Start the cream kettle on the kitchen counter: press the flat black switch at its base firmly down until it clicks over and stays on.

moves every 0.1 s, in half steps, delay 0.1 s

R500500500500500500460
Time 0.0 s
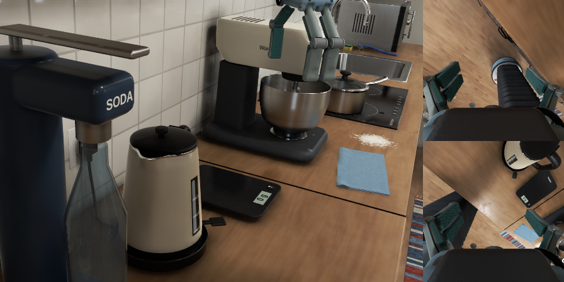C523 R532541419500600500465500594120e591481434 L539597255500600500465500594120e593558275

R497514504502496500460
R494536511504488503460
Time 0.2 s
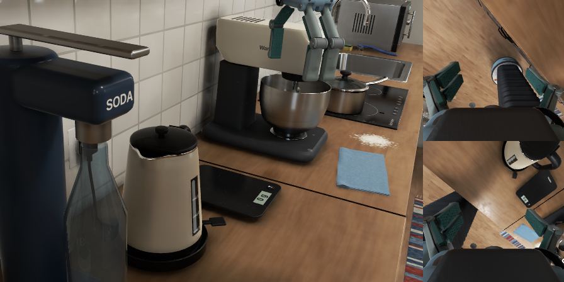C523 R532541419500600500465500594118e591481434 L539597255500600500465500594120e593558275

R487560518505480505460
R478578523507474507460
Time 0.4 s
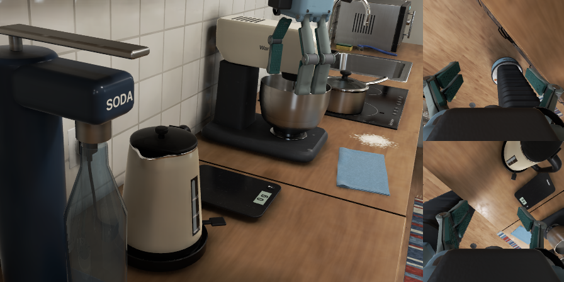C523 R531546421499600502460498592085e590482436 L539597254500600500465500594120e593558275

R472590526509470509460
R468592525510470514460
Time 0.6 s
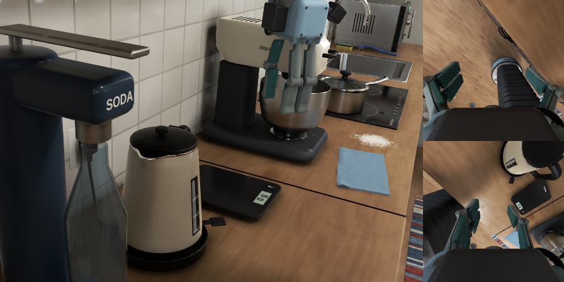C523 R529555423496600504451495587051e588486439 L539597255500600500465500594120e593558275

R468590523510470516460
R466588523510470516476
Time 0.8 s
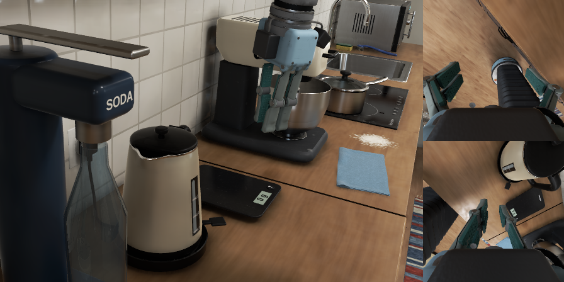C523 R525565426491599506442490581014e585490442 L539597255500600500465500594120e593558275

R466588523507470517500
R466588525507470517500
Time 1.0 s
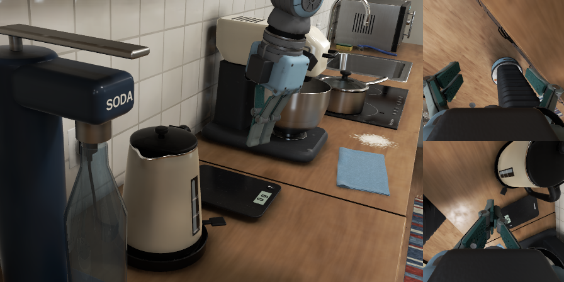C523 R522574428486599508435484574000e583495445 L539597255500600500465500594120e593558275

R468588525507470517500
R469588527509470518500
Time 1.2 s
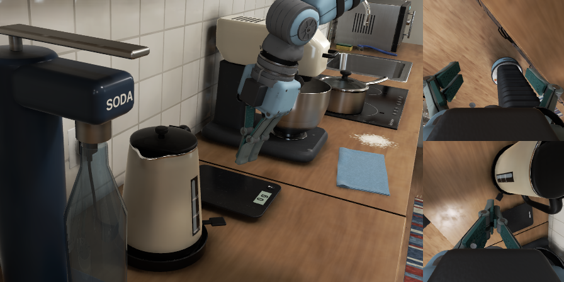C523 R518583431479598508428479566000e581501448 L539597255500600500465500594120e593558275

R473584528509472518500
R482572525508476515500
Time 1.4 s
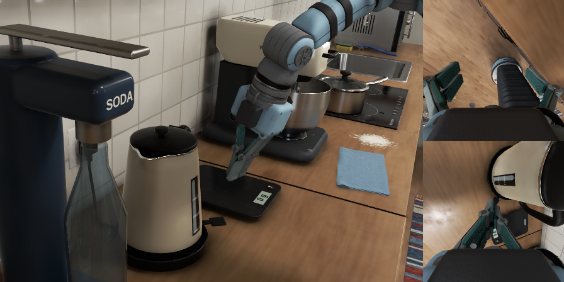C523 R515593434473596508423473558000e579507450 L539597255500600500465500594120e593558275

R489556520506482513500
R495542517505486509500
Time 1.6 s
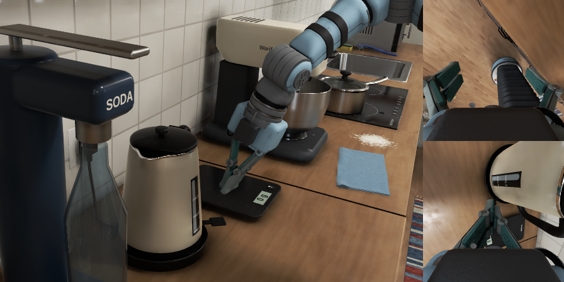C523 R513600436468594508420469551000e578512452 L539597255500600500465500594120e593558275

R498526512503492505500
hold
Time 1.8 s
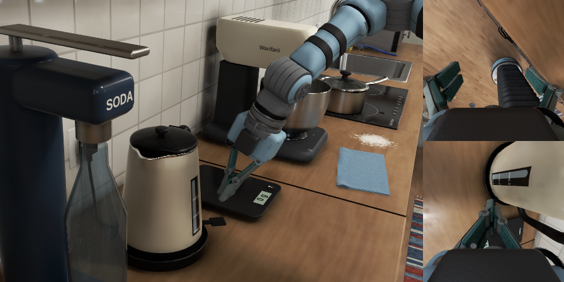C523 R513604438465593508418466546000e578516454 L539597255500600500465500594120e593558275

hold
R500498500500500502500
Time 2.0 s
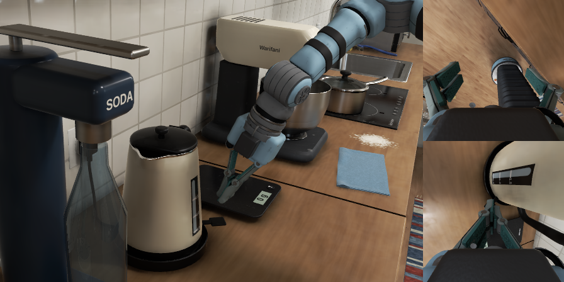C523 R513605438465593508418465546000e578517454 L539597255500600500465500594120e593558275

hold
hold
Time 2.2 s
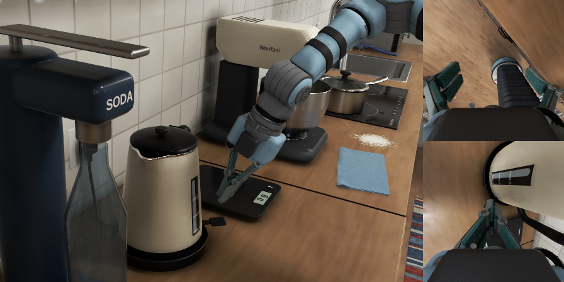C523 R513605438464593508418465546000e579517455 L539597254500600500465500594120e593558275

R500502502
R498510512504496501500
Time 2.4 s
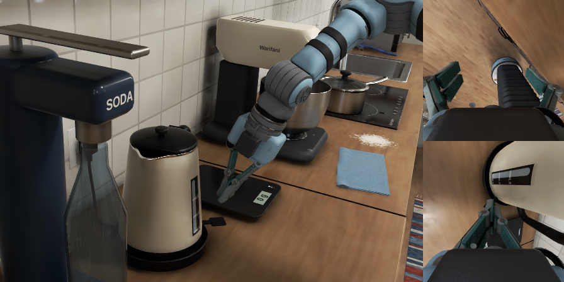C523 R513605438464593508418465546000e579517455 L539597255500600500465500594120e593558275

R498522522506490503500
R496538526508486503500
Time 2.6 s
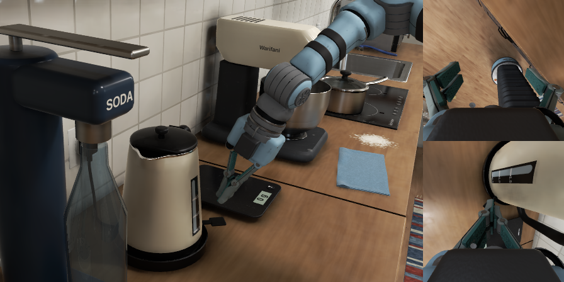C523 R513606440464593508418464544000e579518455 L539597255500600500465500594120e593558275

R494548523508486503500
R493546515506488503500
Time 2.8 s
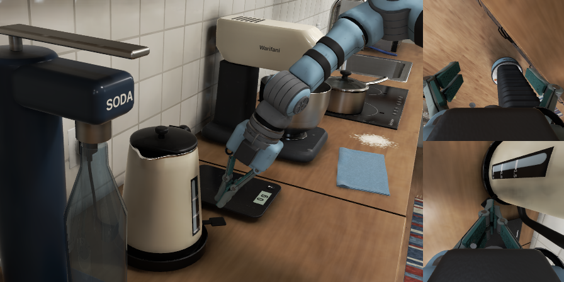C523 R512611442462592509416462539000e579520456 L539597255500600500465500594120e593558275

R495540505
R498532500502498500500
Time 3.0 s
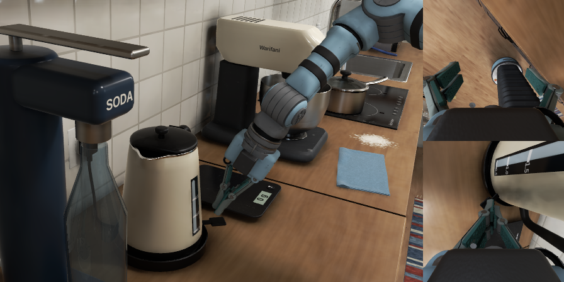C523 R511615444461592508415461535000e576521454 L539597255500600500465500594120e593558275

R500528498
R500526498
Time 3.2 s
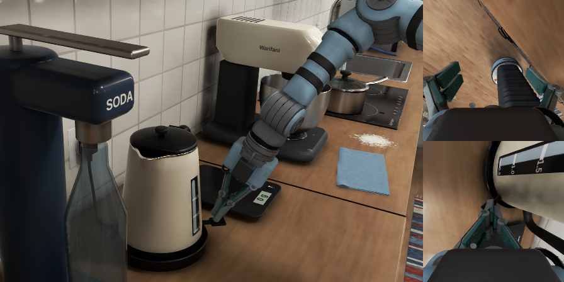C523 R511619444461592509415460534000e573522451 L539597255500600500465500594120e593558275

R502522498
R502516500
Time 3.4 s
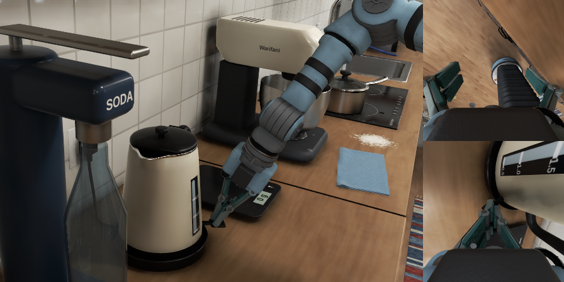C523 R511621444461592509415460534000e571522449 L539597254500600500465500594120e593558275

hold
hold
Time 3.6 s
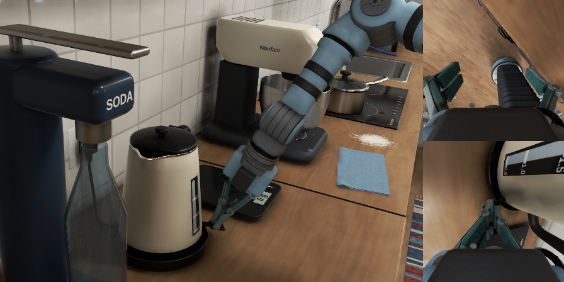C523 R511622444461592509415460534000e570522449 L539597254500600500465500594120e593558275

hold
R502486502
R506466503503500496540
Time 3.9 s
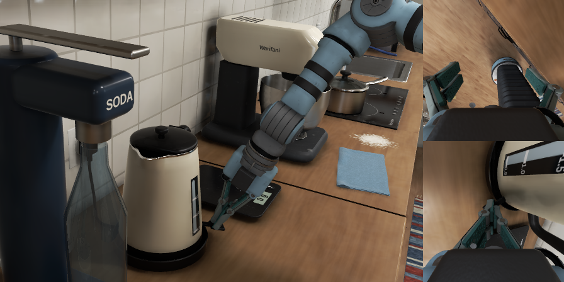C523 R511622444461591509415460534000e570523449 L539597254500600500465500594120e593558275

R517442505508504487540
R531428507511506480540
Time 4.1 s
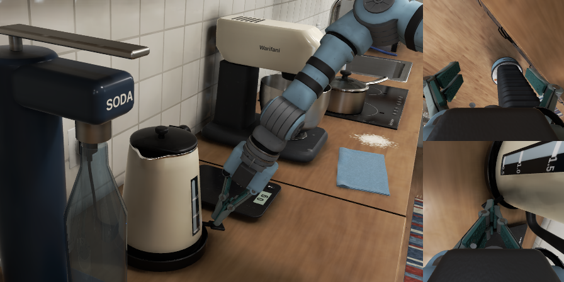C523 R512619444461592509415461534000e573522451 L539597255500600500465500594120e593558275

R543422509512508478540
R551426510512508478540
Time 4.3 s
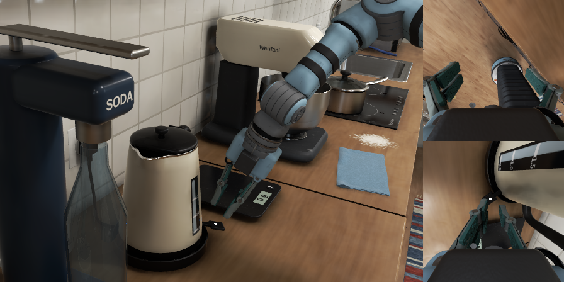C523 R514612445468594514413465534032e576520454 L539597255500600500465500594120e593558275

R551440510509506481540
R547452512509506483540
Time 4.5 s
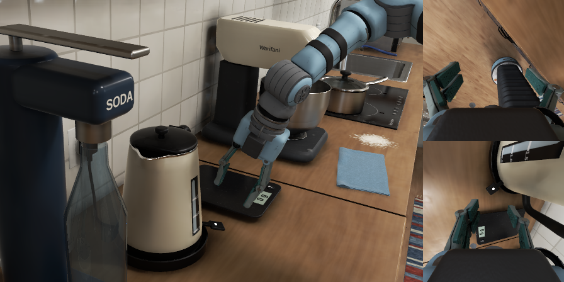C523 R519604446475595518412470536066e581519457 L539597254500600500465500594120e593558275

R537464510506504487535
R529474509506502491500
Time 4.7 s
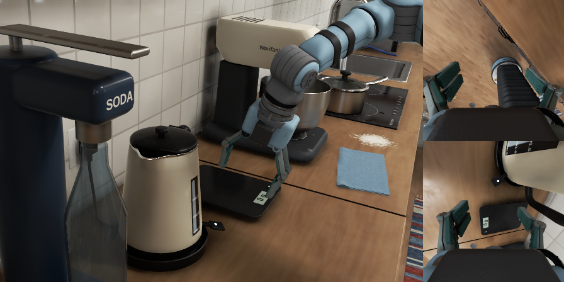C523 R524599447480596521411473536104e585522461 L539597254500600500465500594120e593558275

R518486503503502494500
R508496501
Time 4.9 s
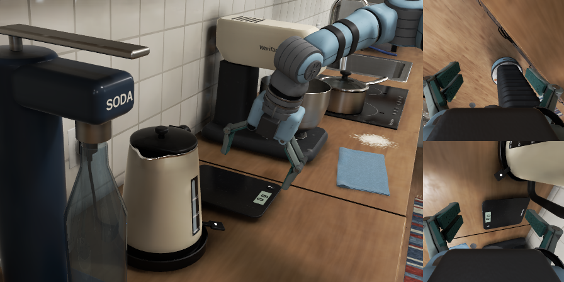C523 R527596448483596523410475537120e588525463 L539597255500600500465500594120e593558275

hold
hold
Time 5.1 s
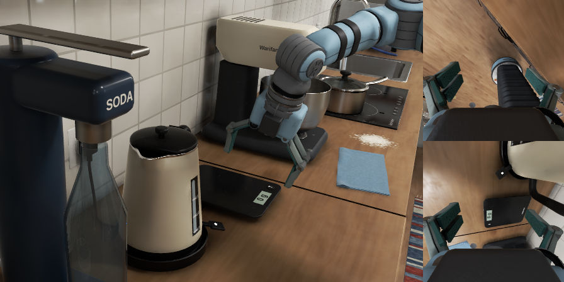C523 R527595448484596523410476537120e588526463 L539597255500600500465500594120e593558275

hold
hold
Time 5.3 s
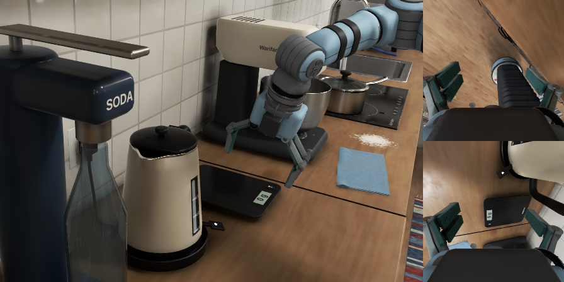C523 R528595448484596523410476537120e588525463 L539597254500600500465500594120e593558275

R502500500
R504498501
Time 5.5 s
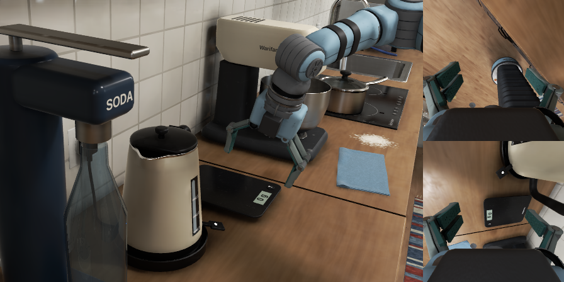C523 R528595448484596523410476537120e588525463 L539597255500600500465500594120e593558275

hold
hold
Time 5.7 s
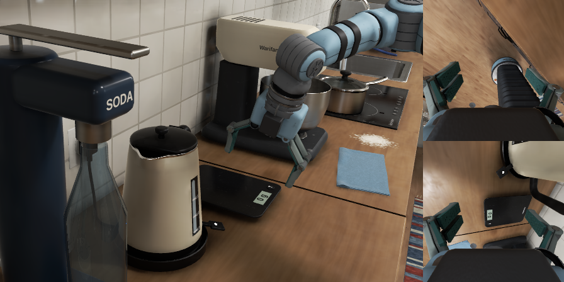C523 R528595448484596523410476537120e588527463 L539597255500600500465500594120e593558275

hold
R500500500
hold
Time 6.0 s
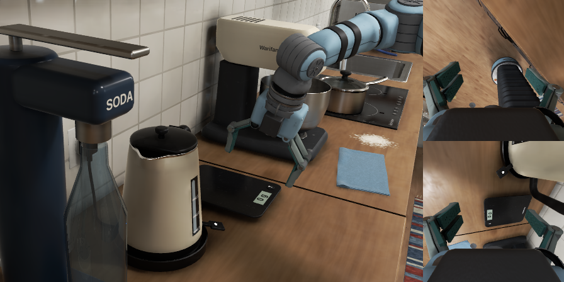C523 R528595448484596523410476537120e588527463 L539597255500600500465500594120e593558275

hold
hold
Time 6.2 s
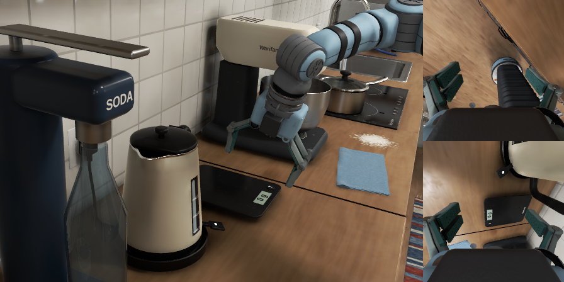C523 R528595448484596523410476537120e588527463 L539597255500600500465500594120e593558275

hold
hold
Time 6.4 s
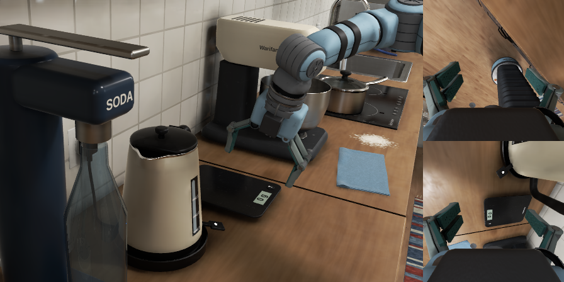C523 R528595448484596523410476537120e588527463 L539597255500600500465500594120e593558275

hold
hold
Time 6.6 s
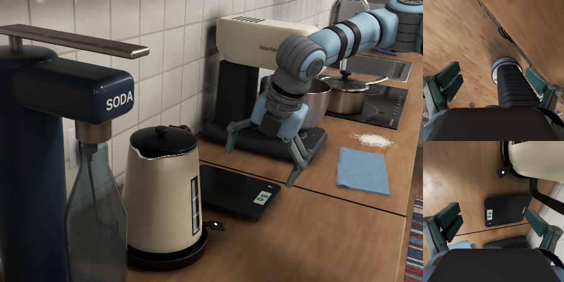C523 R528595448484596523410476537120e588527463 L539597255500600500465500594120e593558275

hold
hold
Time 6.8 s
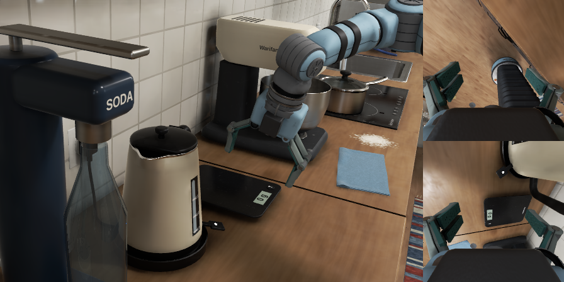C523 R528595448484596523410476537120e588527463 L539597255500600500465500594120e593558275

done
